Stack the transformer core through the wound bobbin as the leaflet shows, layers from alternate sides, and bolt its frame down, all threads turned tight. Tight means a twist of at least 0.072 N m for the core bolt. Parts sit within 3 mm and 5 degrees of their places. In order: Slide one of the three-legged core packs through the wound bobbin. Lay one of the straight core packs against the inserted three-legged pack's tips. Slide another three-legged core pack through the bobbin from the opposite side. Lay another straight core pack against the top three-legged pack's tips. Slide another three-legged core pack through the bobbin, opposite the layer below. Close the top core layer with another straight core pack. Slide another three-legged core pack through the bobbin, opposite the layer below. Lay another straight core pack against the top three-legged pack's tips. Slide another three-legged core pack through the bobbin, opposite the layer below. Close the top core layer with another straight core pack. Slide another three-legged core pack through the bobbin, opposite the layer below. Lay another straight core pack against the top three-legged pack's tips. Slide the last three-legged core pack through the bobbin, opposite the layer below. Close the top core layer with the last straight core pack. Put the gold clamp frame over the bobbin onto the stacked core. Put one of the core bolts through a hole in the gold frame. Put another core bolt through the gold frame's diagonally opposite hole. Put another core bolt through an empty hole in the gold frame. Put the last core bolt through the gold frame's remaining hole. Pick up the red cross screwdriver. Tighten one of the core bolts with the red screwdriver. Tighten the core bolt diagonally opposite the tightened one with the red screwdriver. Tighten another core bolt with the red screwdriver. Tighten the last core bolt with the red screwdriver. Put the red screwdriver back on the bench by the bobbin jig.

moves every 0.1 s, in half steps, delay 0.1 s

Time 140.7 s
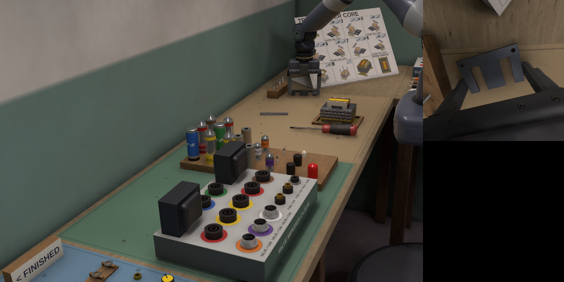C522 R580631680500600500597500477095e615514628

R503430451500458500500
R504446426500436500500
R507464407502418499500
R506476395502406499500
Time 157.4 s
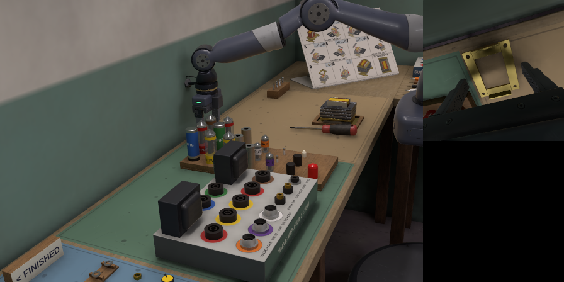C522 R489631583500600500544500590094e568542575

R502508501
R502502499
R502502499500500500476
hold
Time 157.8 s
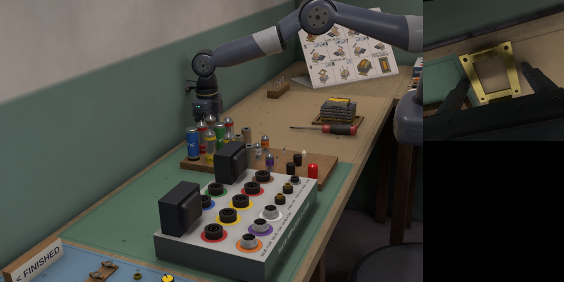C522 R489633584500600501544499590094e568544575

R502502499498500501500
hold
hold
hold
R502488499
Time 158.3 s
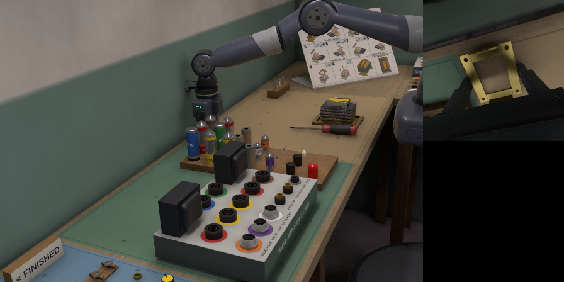C522 R489633584500600501544499590079e568544575

R502470499
R502438501
R507412502
R522396504
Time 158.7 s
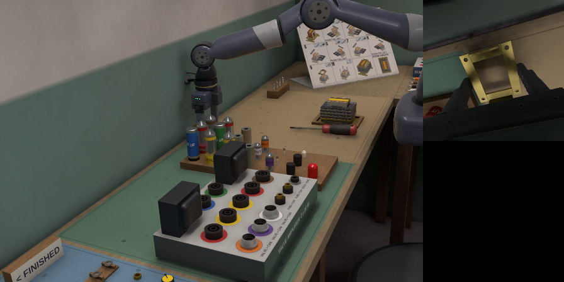C522 R489622584500600500544500590079e570537575

R543394506
R574416512
R601448517499502498500
R621474522
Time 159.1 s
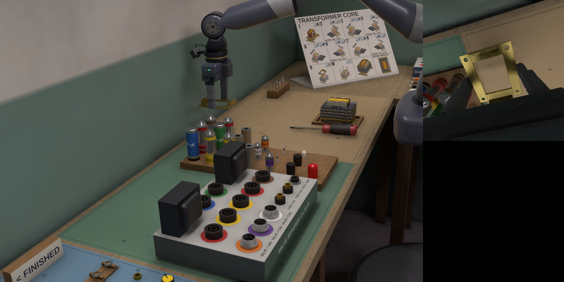C522 R500606586500600500544500590079e577519575

R627490522
R633498523
R633500521
R633502523500502500500
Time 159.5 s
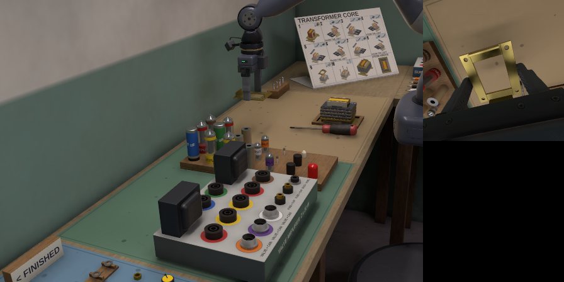C522 R527604591500600500544500590079e594498577

R633500523
R633500523
R631500521501500498500
R631500523
